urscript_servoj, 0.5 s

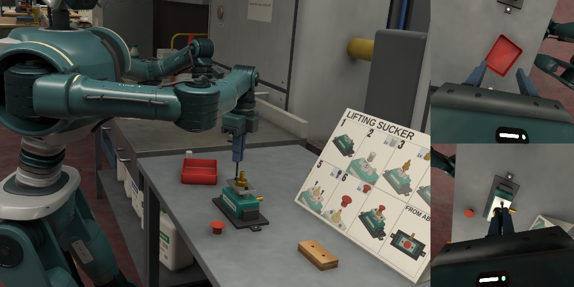R joints 88 2 -87 78 -92 92 -74, 455 64 147, -1 1 -100, 52 86 0, 4. L joints 38 68 -23 129 -90 102 -15, 350 277 188, 8 -19 -98, -91 -42 0, 64. Torso joints 432. Base. Camera 417 -1061 547, -2 95 -31, 100 4 5
servoj([1.5275, 0.0424, -1.5218, 1.3546, -1.6122, 1.6026, -1.2890]) # right
rq_move(245) # right
servoj([0.6665, 1.1878, -0.4070, 2.2534, -1.5660, 1.7842, -0.2532]) # left
rq_move(107) # left
set_torso([0.432])
set_base([0.000, 0.000, 0.0000])

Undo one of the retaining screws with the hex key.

servoj([1.4955, 0.0369, -1.4872, 1.3457, -1.6493, 1.6307, -0.1126]) # right
rq_move(255) # right
servoj([0.6599, 1.1897, -0.4081, 2.2544, -1.5705, 1.7784, -0.2553]) # left
set_torso([0.434])
